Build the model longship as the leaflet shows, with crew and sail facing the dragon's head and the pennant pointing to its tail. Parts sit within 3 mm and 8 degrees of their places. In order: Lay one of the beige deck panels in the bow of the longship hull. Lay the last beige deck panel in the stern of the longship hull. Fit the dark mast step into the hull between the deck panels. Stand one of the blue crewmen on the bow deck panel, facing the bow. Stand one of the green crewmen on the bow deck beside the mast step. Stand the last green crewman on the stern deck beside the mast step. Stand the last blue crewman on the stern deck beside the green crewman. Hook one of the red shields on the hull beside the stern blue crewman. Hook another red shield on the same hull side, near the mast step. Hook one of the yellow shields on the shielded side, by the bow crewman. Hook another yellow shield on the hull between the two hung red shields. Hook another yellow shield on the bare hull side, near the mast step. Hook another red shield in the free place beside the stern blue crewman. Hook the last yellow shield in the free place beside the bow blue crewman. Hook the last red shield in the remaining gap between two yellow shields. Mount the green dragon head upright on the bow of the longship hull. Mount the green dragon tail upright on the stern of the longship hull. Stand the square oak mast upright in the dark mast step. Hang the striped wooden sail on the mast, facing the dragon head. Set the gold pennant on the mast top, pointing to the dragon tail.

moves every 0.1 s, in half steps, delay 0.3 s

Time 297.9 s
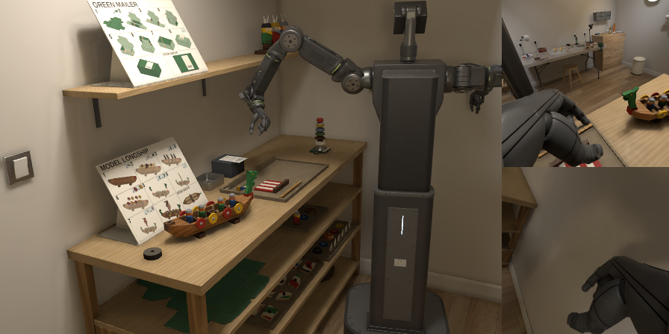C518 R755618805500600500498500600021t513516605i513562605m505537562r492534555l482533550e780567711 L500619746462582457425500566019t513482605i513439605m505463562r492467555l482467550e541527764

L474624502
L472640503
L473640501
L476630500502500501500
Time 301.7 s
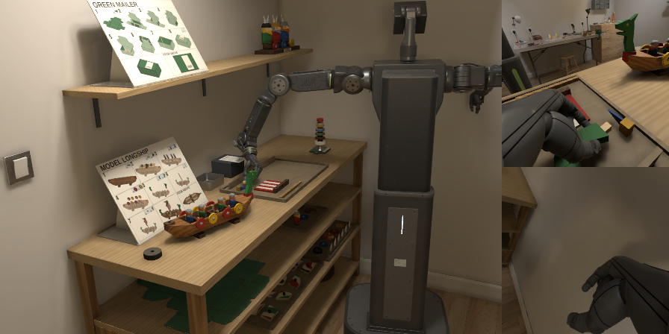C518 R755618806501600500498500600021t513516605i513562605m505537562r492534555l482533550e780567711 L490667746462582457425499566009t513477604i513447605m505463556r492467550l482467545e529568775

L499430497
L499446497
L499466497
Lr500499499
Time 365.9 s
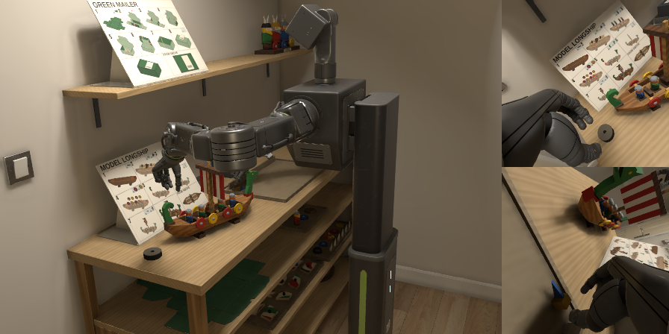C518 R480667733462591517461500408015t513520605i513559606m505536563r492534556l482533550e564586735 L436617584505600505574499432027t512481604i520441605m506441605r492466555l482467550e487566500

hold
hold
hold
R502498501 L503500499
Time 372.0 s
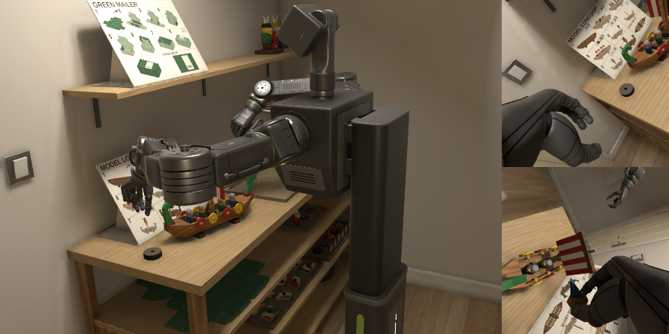C518 R483611682463590521450500413005t514527605i514551606m505538554r491536548l482535544e580565674 L421617537500600500563500423027t512481604i520441605m506441605r492466555l482467550e463566449

B476568480
B476566481
B477564482
B479560483
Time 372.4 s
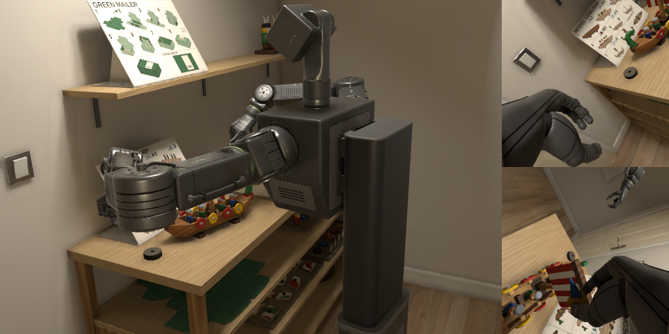C518 R483610656464590523445500416005t514527605i514551606m505538554r491536548l482535544e578565642 L412617515500600500559500419027t512481604i520441605m506441605r492466555l482467550e449566424

B480555484
B482550485
B484544487
B486538489
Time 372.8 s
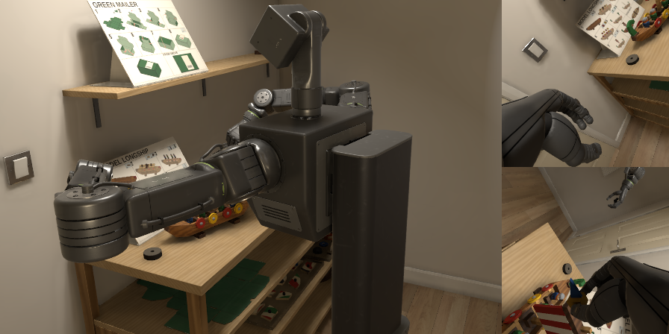C518 R481610633465590525441500419005t514527605i514551606m505538554r491536548l482535544e576565615 L403617495500600500554500416027t512481604i520441605m506441605r492466555l482467550e435566404

B488532491
B491525493
B494518495
B496510497
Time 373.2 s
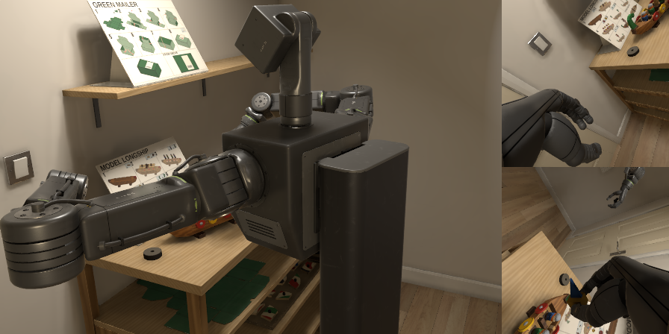C518 R479610618466590527438500421005t514527605i514551606m505538554r491536548l482535544e573565597 L397617484500600500552500414027t512481604i520441605m506441605r492466555l482467550e426566391

hold
hold
hold
hold
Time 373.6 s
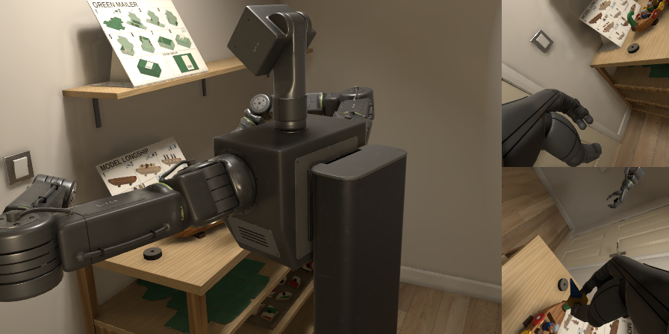C518 R478610614467590527437500422005t514527605i514551606m505538554r491536548l482535544e572565591 L394617480500600500551500414027t512481604i520441605m506441605r492466555l482467550e422566387

hold
hold
hold
hold
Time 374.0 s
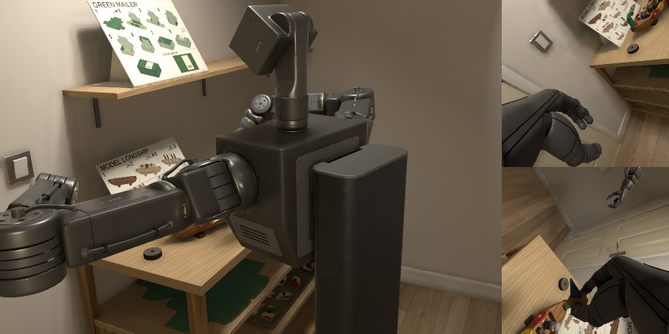C518 R479611615467590527437500422005t514527605i514551606m505538554r491536548l482535544e572565592 L395617481500600500551500414027t512481604i520441605m506441605r492466555l482467550e423566387

hold
R497498508500512500500
R490494515500524500500
R482492527500542500500
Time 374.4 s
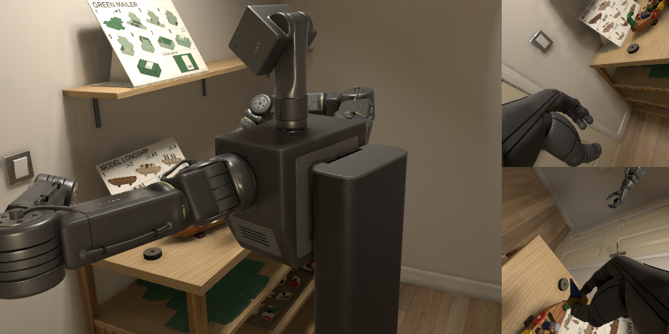C518 R478611614467590527437500422005t514527605i514551606m505538554r491536548l482535544e572565592 L395617480500600500551500414027t512481604i520441605m506441605r492466555l482467550e423566387

R475490536500556500500
R467490548502572501500
R462488556501582503500e467470506
R460488560501588503500e455458506
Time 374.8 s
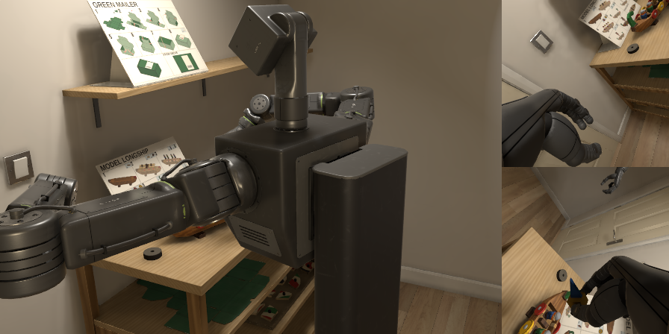C518 R476610619473591533423500437005t514527605i514551606m505538554r491536548l482535544e572564592 L395617480500600500551500414027t512481604i520441605m506441605r492466555l482467550e423566387

R459488561502590501500
R457488563503590502500
R458488566503592502500
R458490566503590502500
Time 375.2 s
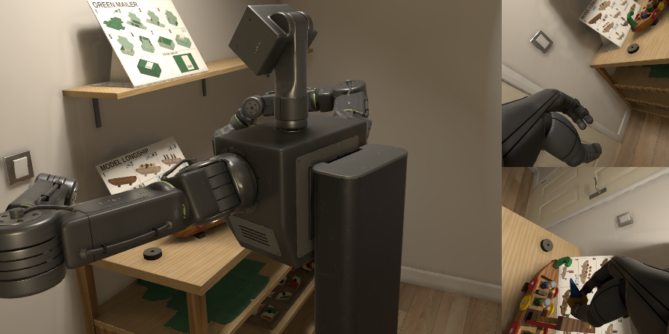C518 R470609629493591541402500482005t514527605i514551606m505538554r491536548l482535544e565558593 L395617480500600500551500414027t512481604i520441605m506441605r492466555l482467550e423566387

R458492566503590502500e387478499
R461496561504584501500e382484493
R465500556504576501500
R473508547503564499500
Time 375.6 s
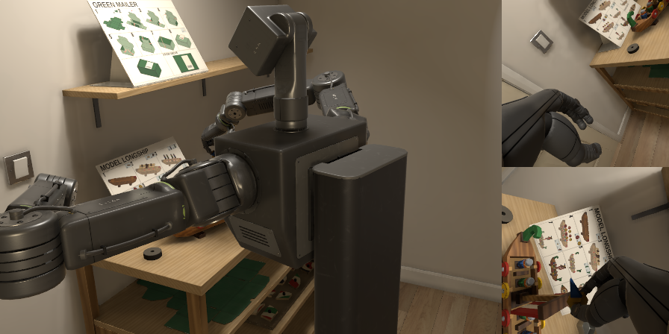C518 R463607641514591539406500535005t514527605i514551606m505538554r491536548l482535544e549553594 L395617480500600500551500414027t512481604i520441605m506441605r492466555l482467550e423566387

R480516537503550499500
R490526522503532499500
R498530511
R503524502
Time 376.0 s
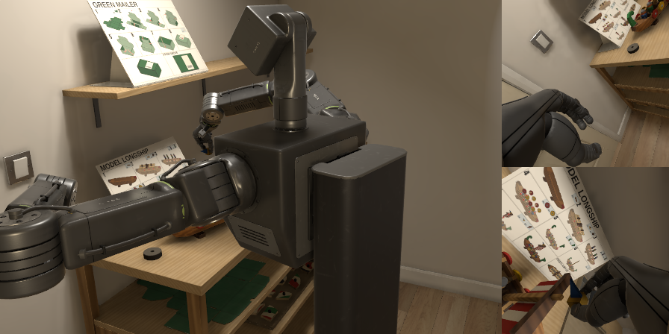C518 R458608650529590531428499569005t514527605i514551606m505538554r491536548l482535544e531553592 L395617480500600500551500414027t512481604i520441605m506441605r492466555l482467550e423566387

hold
hold
hold
R504504498
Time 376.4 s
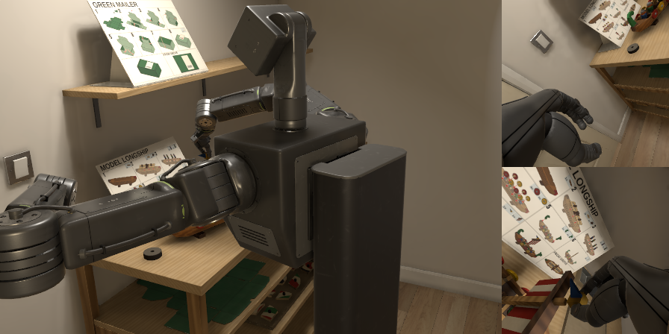C518 R457613651531590530432499574005t514527605i514551606m505538554r491536548l482535544e527556591 L395617480500600500551500414027t512481604i520441605m506441605r492466555l482467550e423566387

R504508498499498502500
R504508498
R503506499
R503504499
R503506499
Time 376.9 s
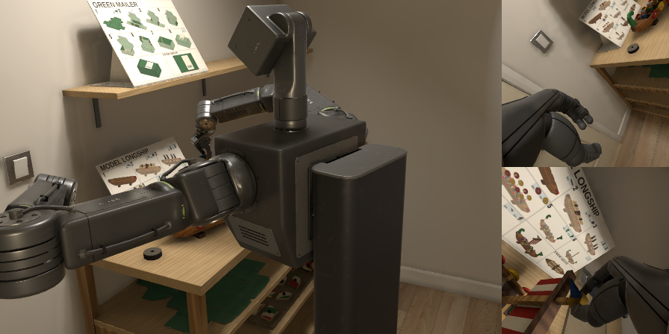C518 R457614651531590530432499573005t514527605i514551606m505538554r491536548l482535544e528556591 L395617480500600500551500414027t512481604i520441605m506441605r492466555l482467550e423566387

R503508499
R503508499
hold
hold
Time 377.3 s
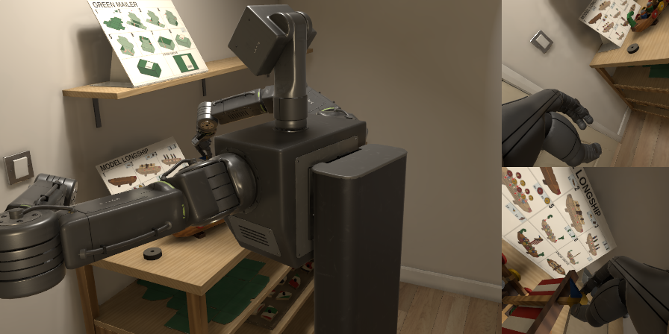C518 R457615651530590530432499573005t514527605i514551606m505538554r491536548l482535544e528557592 L395617480500600500551500414027t512481604i520441605m506441605r492466555l482467550e423566387

hold
R502506497
R499510497
R498512496
R496508495
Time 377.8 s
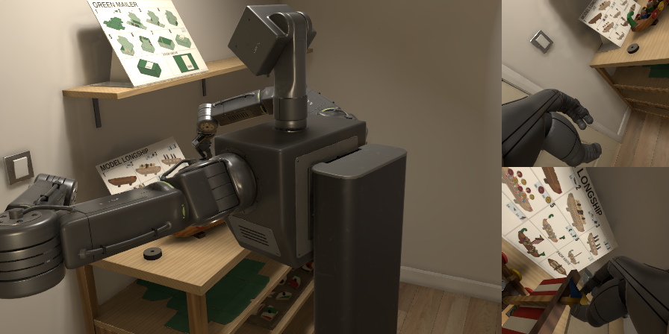C518 R457616651530590530432499573005t514527605i514551606m505538554r491536548l482535544e528557592 L395617480500600500551500414027t512481604i520441605m506441605r492466555l482467550e423566387

R497504493
R497502493
R502502497
R504500501
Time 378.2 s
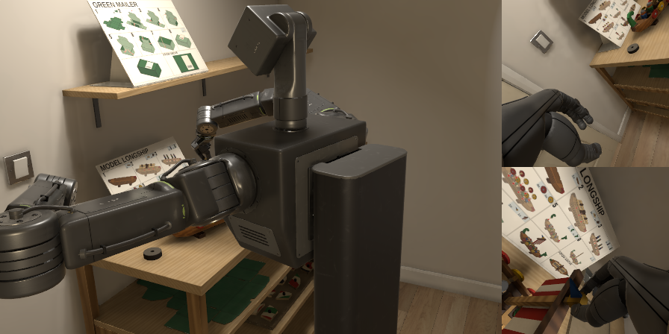C518 R456618650531590530432499573005t514527605i514551606m505538554r491536548l482535544e527558591 L395617480500600500551500414027t512481604i520441605m506441605r492466555l482467550e423566387

R508500503
R508500506
hold
hold
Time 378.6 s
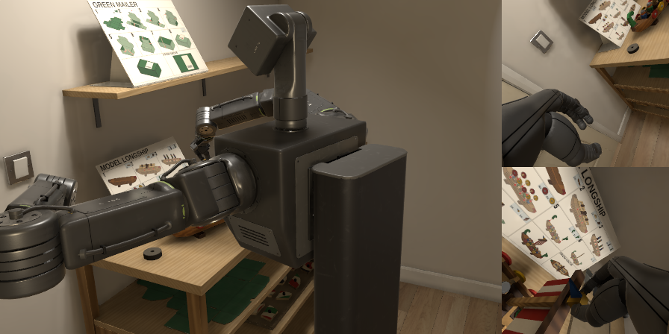C518 R456618650531590530432499573005t514527605i514551606m505538554r491536548l482535544e527558591 L395617480500600500551500414027t512481604i520441605m506441605r492466555l482467550e423566387

hold
hold
Rt500504499i500495499
Rt499500500i500499500
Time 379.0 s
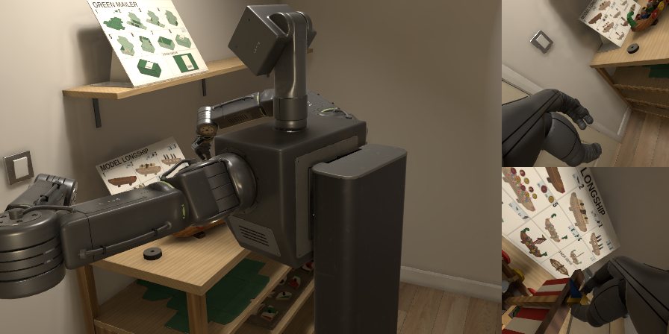C518 R457618651531590530432499573005t513526605i514551606m505538554r491536548l482535544e527559592 L395617480500600500551500414027t512481604i520441605m506441605r492466555l482467550e423566387

Rt500499500i500501500
Rt500498500i500501500
Rt501498500i500502500
Rt501497500i500503500
Rt500493500i500509500m500500502r500499502l500500501
Rt499488500i499513500m500498504r500499504l501498503
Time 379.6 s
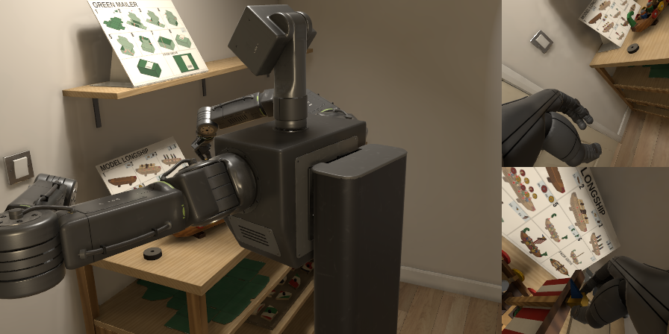C518 R457618651531590530432499573008t513524605i514553606m505538554r491536548l482535544e527559592 L395617480500600500551500414027t512481604i520441605m506441605r492466555l482467550e423566387

Ri499511499m500499506r500499503
Rm500500505l500499502
Rt500498500m500500504r500500502l500500501
Rm500500502l500500501
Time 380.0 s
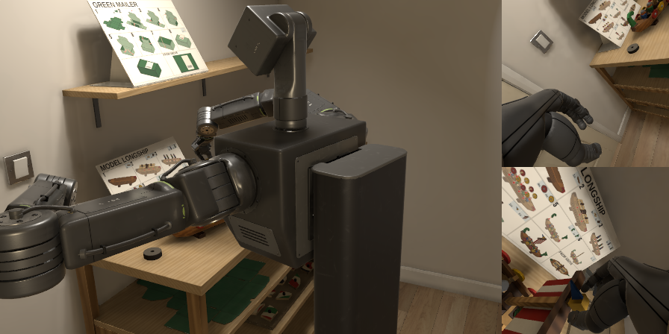C518 R457618651531590530432499573024t513514605i513565606m505536558r491534551l482533546e527559592 L395617480500600500551500414027t512481604i520441605m506441605r492466555l482467550e423566387

Rl500500501
Rr500500502l500500501
R504492498l500500501
R504480498l500500501
R504462493r500500501l500500501e502478497
R507442490e506464494
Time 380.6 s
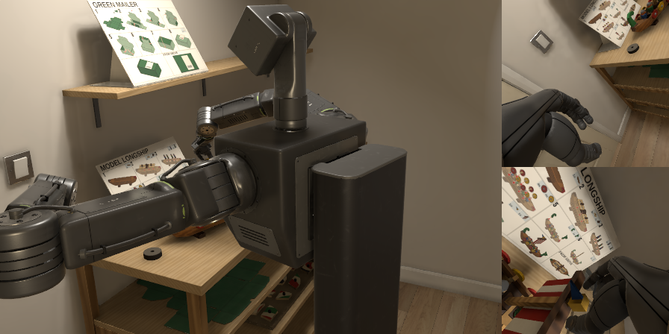C518 R457618651531590530432499573027t513512605i513567605m505537562r491534554l482533548e527558592 L395617480500600500551500414027t512481604i520441605m506441605r492466555l482467550e423566387

R509426480l501500501e515460496
R513412470e523452494
R517412461e528454495
R521422459
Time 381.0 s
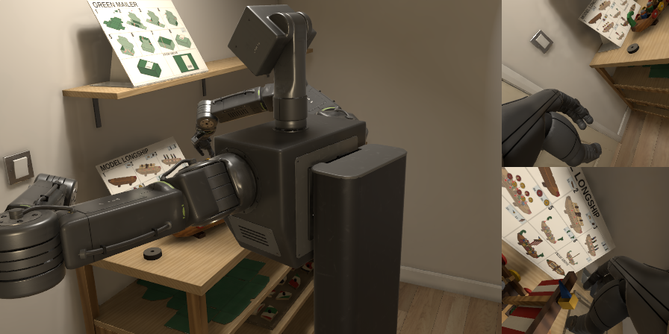C518 R457610649530590530432498573027t513512605i513567605m505537562r491534555l482533549e529553591 L395617480500600500551500414027t512481604i520441605m506441605r492466555l482467550e423566387

R518440459
R517460464
R512478472
R508490484
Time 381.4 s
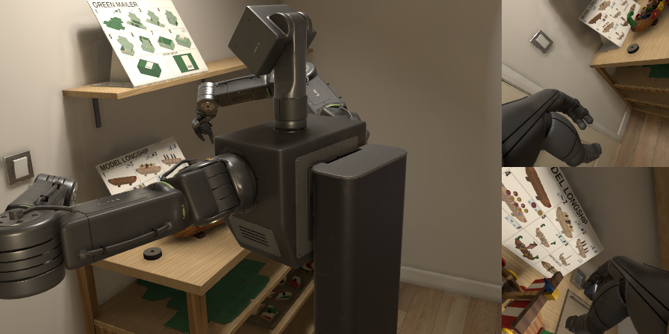C518 R460596642530590531432498573027t513512605i513567605m505537562r492534555l482533550e535546590 L395617480500600500551500414027t512481604i520441605m506441605r492466555l482467550e423566387

hold
R504498498
hold
hold
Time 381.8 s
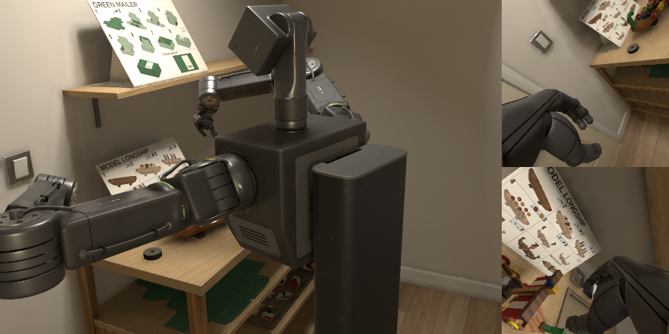C518 R461593639530590530432499573027t513512605i513567605m505537562r492534555l482533550e537544590 L395617480500600500551500414027t512481604i520441605m506441605r492466555l482467550e423566387

hold
hold
hold
hold
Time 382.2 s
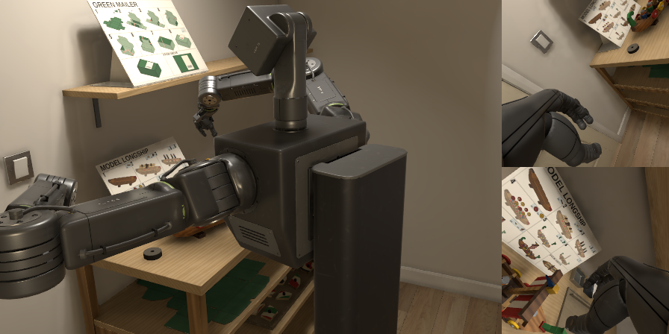C518 R461593639531590530432499573027t513512605i513567605m505537562r492534555l482533550e537544590 L395617480500600500551500414027t512481604i520441605m506441605r492466555l482467550e423566387

hold
hold
hold
hold
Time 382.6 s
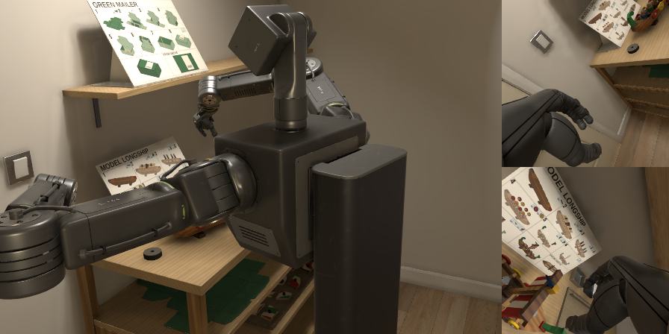C518 R461593639531590530432499573027t513512605i513567605m505537562r492534555l482533550e537544590 L395617480500600500551500414027t512481604i520441605m506441605r492466555l482467550e423566387

done
